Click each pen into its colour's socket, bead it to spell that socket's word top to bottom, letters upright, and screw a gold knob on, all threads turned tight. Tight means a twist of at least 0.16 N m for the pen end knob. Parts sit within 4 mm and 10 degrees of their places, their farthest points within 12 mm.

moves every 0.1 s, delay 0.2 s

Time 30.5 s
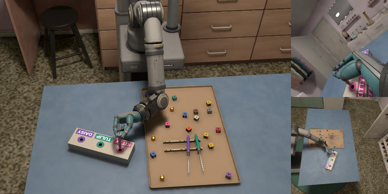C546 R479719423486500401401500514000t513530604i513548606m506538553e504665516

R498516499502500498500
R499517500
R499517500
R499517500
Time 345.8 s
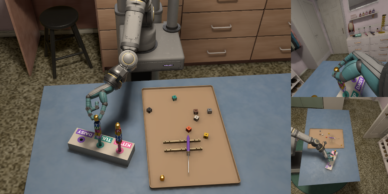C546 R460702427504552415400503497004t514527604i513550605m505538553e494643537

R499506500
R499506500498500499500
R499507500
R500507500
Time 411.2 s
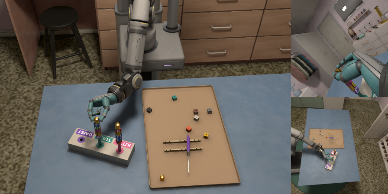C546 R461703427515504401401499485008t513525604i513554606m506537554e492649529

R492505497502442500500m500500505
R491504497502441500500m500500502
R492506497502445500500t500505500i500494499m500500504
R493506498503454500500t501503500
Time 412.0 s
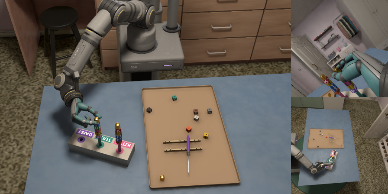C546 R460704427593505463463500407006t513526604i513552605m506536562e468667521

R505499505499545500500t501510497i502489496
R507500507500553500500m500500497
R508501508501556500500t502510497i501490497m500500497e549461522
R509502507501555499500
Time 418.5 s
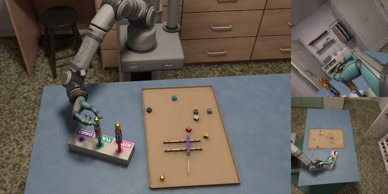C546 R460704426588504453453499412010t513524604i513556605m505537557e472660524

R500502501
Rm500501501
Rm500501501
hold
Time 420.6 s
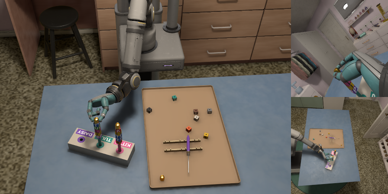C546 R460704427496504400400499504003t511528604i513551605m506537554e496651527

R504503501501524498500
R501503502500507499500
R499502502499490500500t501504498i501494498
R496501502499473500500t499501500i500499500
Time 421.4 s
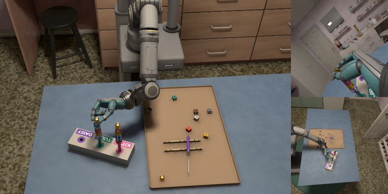C546 R461704427470504405405499530005t513527604i513553606m506537553e501656523

R492506501503446499500i500502500m500500501
R492506500503445500500t500498500m500500504
R492506499502443500500t500498500m500500505
R492505498502442500500m500500503
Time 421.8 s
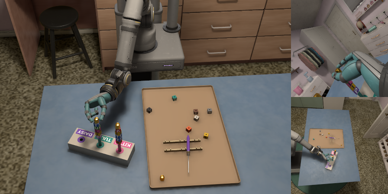C546 R461703427527503404404499473009t513525604i513556606m506537553e491649529

R492506497502441500500m499500505
R493506498503448500500
R494507499503458500500m500500504
R497506501503473500500
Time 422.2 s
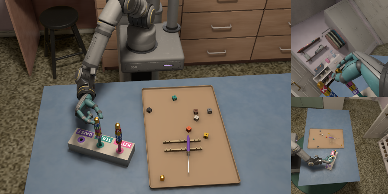C546 R460703426577503437437498423010t513523604i513556606m506536558e475657525

hold
hold
R500501500500498500500
hold
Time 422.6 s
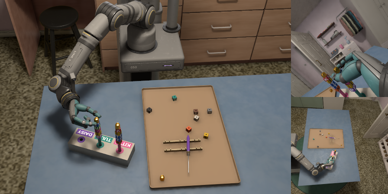C546 R460705427595505469469500405010t513523604i513556606m506536562e466670520

hold
hold
R500501498500494499500
R500502498499489499500
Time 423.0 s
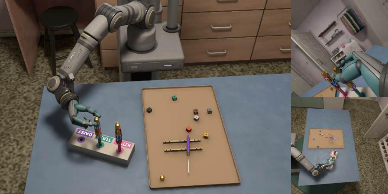C546 R460705427596505471471500404010t513523604i513556606m506536562e466671520

hold
R499502499500493499500
hold
R500501500
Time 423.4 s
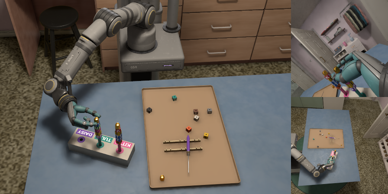C546 R460705427598504479479500402010t513523604i513556606m506536562e464676519

hold
hold
hold
hold
hold
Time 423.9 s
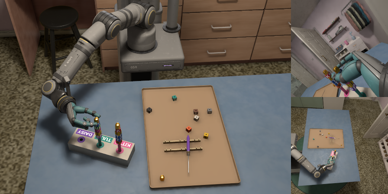C546 R460705427598504481481500402010t513523604i513556606m506536562e463678518

hold
Rt499504500i500494500
R499501500
Rt500504500i501494500
Rt500504500i500499499
Rt500504500
Rt500505498i501490497
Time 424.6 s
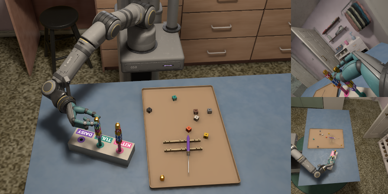C546 R460705427598504481481500402005t512527604i513552606m506536562e463678518

Rt502516494i504477492m500500498
Rt504527486i507467483m500500497
Rt504531484i507466481
Ri507467480m500500497
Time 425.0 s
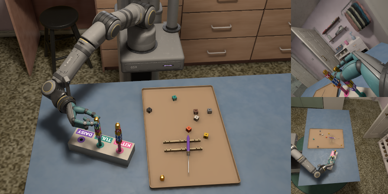C546 R460705427598504481481500402003t512529604i513551606m506536562e463678518

hold
Rm500500497
hold
hold
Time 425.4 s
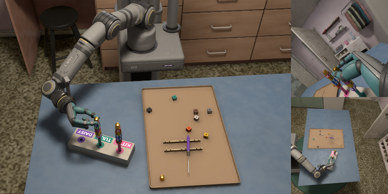C546 R460705427598504481481500402001t512530604i513550606m506537557e463678518

R500501501499506500500m500500497
R500501502499511500500
R500501502500511500500
hold
Rm500501499
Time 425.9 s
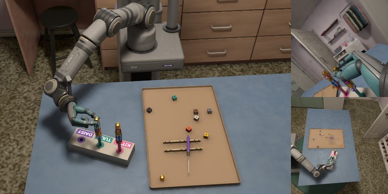C546 R460705427597503475475500403001t512530604i513550606m506537554e464675519

hold
hold
hold
R500501501500506500500
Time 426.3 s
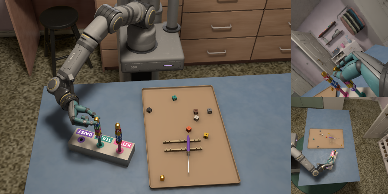C546 R460705427596503471471500404002t512530604i513550606m506538553e465672520

R500501501500511500500
R500501502500511500500
R500501501
hold
hold
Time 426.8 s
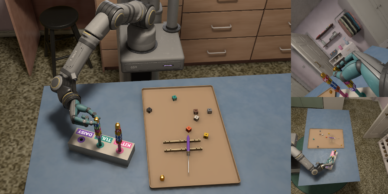C546 R460705427593503463463501407002t512530604i513550606m506538553e467668521

hold
R500500501499508500500
R500500502499514500500
R501501502500514500500
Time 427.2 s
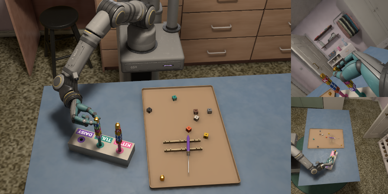C546 R460705427592503461461501408002t512530604i513550606m506538553e468666522

R501501502500509500500
R500501501
hold
hold
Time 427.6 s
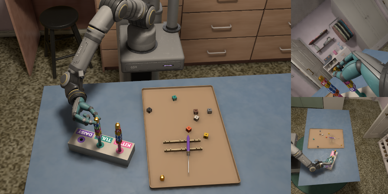C546 R460705427586503449449500414002t512530604i513550606m506538553e470661524

hold
R500501501500506500500
R500501502500511501500
R501501502500511501500
hold
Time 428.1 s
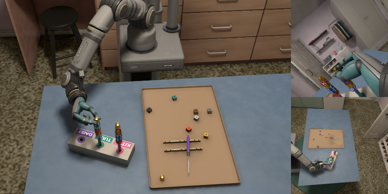C546 R460705427585503448448500415002t512529604i513550606m506538553e470661524

R500501500500503500500
hold
hold
hold
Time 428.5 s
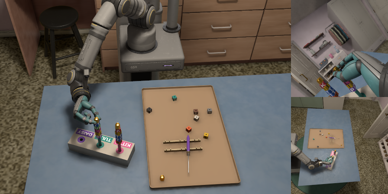C546 R460705427580504440440500420002t512530604i513550606m506538553e472658526

R500500501500506500500
R500500502500511500500
R501501502500511500500
hold
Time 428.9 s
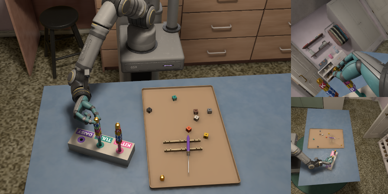C546 R460705427578504438438500422002t512529604i513550606m506538553e473658526

hold
hold
hold
R500500501500506500500t505530484
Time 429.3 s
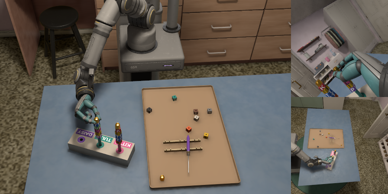C546 R460705427573504432432500427002t512530604i513550606m506538553e475655527

R500500501500510500500
R501501501500510500500
R500501501
hold
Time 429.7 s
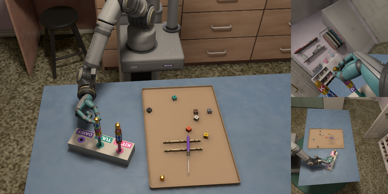C546 R460705427568504427426501432002t512530604i513550606m506538553e476654528

hold
R500501501500501500500
hold
hold
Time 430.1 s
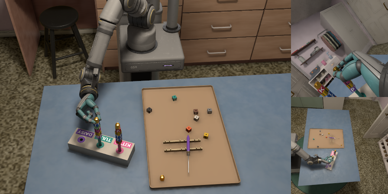C546 R460705427566504425425500434002t513529604i513550606m506538553e477653528

hold
R500500501499506500500
R501500501499511500500
R501500501500511500500
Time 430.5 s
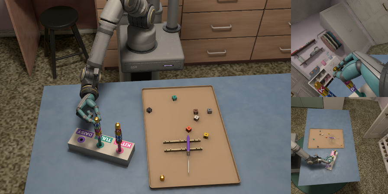C546 R460705427565504424424501435002t513530604i513550606m506538553e477653528

hold
hold
hold
hold
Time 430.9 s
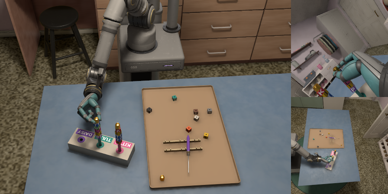C546 R460705427558504418418500442002t513530604i513550606m506538553e479652529

hold
hold
R499500501
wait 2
R500500501499506500500
R500500502499511500500
R501500502
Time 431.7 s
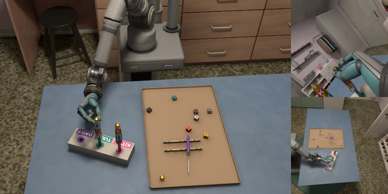C546 R460705427557504418418501443002t512530604i513550606m506538553e480651529

R500500502500507500500
hold
hold
hold
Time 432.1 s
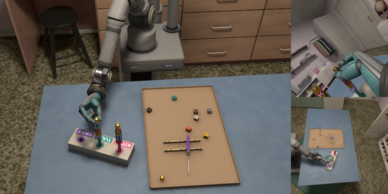C546 R460705427549503413413500451002t512530604i513550606m506538553e482650530

hold
R500500501500506500500
R501500501500510500500
R501500502500510500500
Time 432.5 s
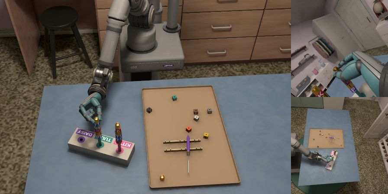C546 R460705428548504412412500452002t512529604i513550606m506538553e482650530

hold
R500500501
hold
hold
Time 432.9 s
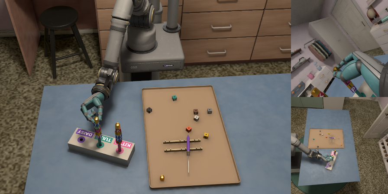C546 R460705428540504408408501460002t512530604i513550606m506538553e484649530

hold
R500500501499506501500
R501500502499511501500
R501500502500511500500
hold
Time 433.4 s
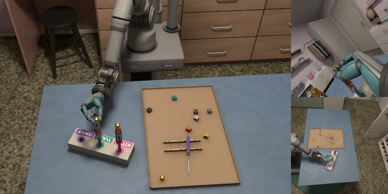C546 R460705428539504408408500461002t512529604i513550606m506538553e485649530

hold
hold
hold
hold
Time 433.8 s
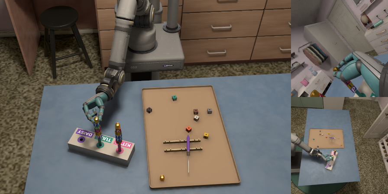C546 R460705428530504405405501470002t512529604i513550606m506538553e487649530

R500500501499506501500
R501500501499511501500
R502500502500511500500
hold
hold
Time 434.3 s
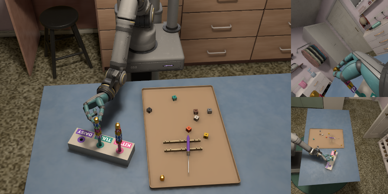C546 R460705428525504403403500474002t512529604i513550606m506538553e488649529

Rt506530484i507467481
R499500501
hold
R499500501499499500500t503516494i503482493
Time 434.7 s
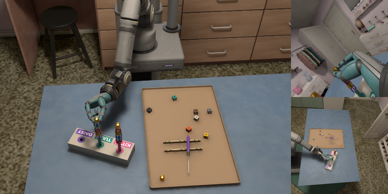C546 R460705428520504402402501480002t512529604i513550606m506538553e490649529

R499500501499496500500t499500500i500500499
R498500501500494500500t500499500i500501500e500497503
R498500501500494500500t500499500i500501500
R499501501500494500500t501499500i500501500
R499502500500495500500t501498500i500502500
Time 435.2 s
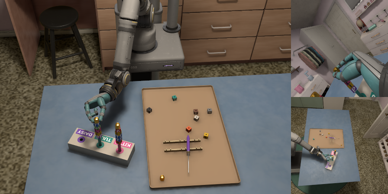C546 R460705428522503403403500478005t512527604i513552606m506538553e489649529

R499502499500492500500t501495500i500505499m500500502
R498501499500486500500i500504499m500499506
R497501498500480500500t500498500i500502500m500500504
R496502499500476500500m499500505
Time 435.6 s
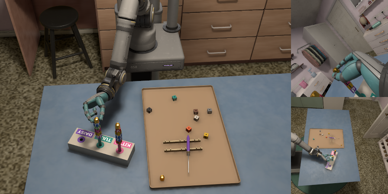C546 R460705428530503405405500470010t512524604i513555605m506537554e488649529

R496502499501475500500m499501503
R496502499501474500500m500500502
R497502499501478500500m500500502
hold
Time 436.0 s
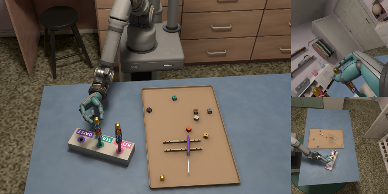C546 R460704428550503413413500450012t512523604i513557606m505537560e483650529

hold
Rm500500501
hold
hold
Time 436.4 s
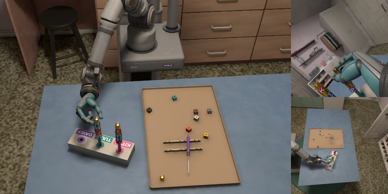C546 R460705428565503424424500435012t512523604i513557606m505537561e478653528

hold
hold
R500502500
R501502499
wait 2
R500502500
hold
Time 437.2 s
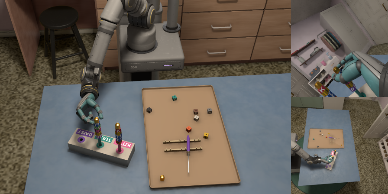C546 R460705428565503424424500435012t512523604i513557606m505537562e478653528

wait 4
Rt500504500i500494500
hold
Rt500504500i500493499
Rt500504500i500498499
Rt500504500
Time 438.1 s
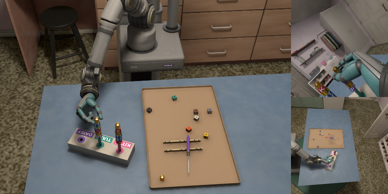C546 R460705428565503424424500435008t512525604i513554606m505537562e478653528

Rt500504499i501492498
Rt502516494i504478492m500499498
Rt504527487i507468484m500500497
Rt504531484i507467481m500500497
R502500500499504500500t504530484i506468481m500500497
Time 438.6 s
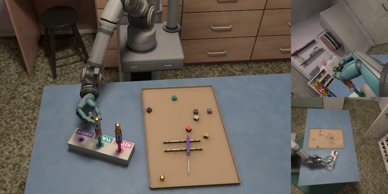C546 R460705428565504424424500435001t513530604i514550605m505537560e478653528

R503500499499509500500m500500497
R504500499500510500500
Ri506470482m500500497
Ri505476485
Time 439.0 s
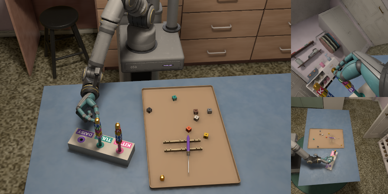C546 R459705428561503421421500439000t512536601i515542603m505537557e478652528

Rt505491505i498511505m500500502
R499501500500501500500t504490507i497514509m500500507
Rt504493506i498510506
Rt506495504m500500504
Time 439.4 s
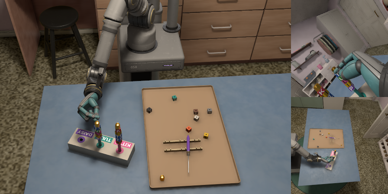C546 R460705428558503418418500442000t507542600i515536602m505537558e480651529

Ri499504501
Rt506497501i499500500m500500499
Rt505496501i500501501m500500498
R500501500500498500500t505491501i500506502m500500499
Rt505485502i499515503m500500501
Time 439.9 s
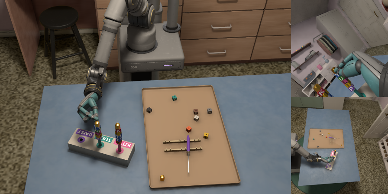C546 R460705428557503418418500443000t507541602i515538603m505537562e480651529

R499502500500497500500t505482502i499519502m500500502
R499502499t504484502i499520502
R499502499500498500500i499510499
R499501499500496500500t500497501
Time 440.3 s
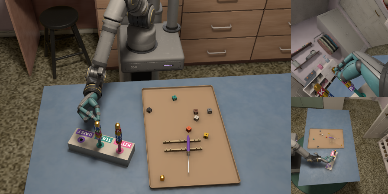C546 R460705428559503419419500441000t510530603i514547606m505537562e480651529

R499501499500490500500
R498502499500485500500t501500501
Ri499499500
R499502500500492500500t501501500
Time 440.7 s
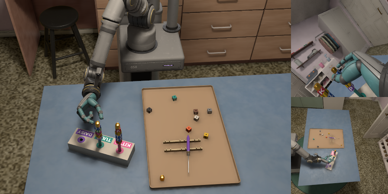C546 R460705428562503422422500438013t511521604i514557606m505537562e478652528

hold
hold
hold
Rt501499500i500501500
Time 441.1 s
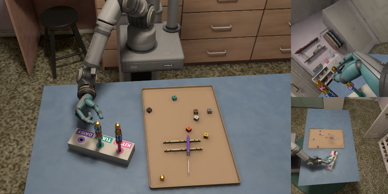C546 R460705428571503429429500429012t512522604i513556606m505537562e476654527

Rt501495500i500506500
Rt500495500
hold
hold
hold
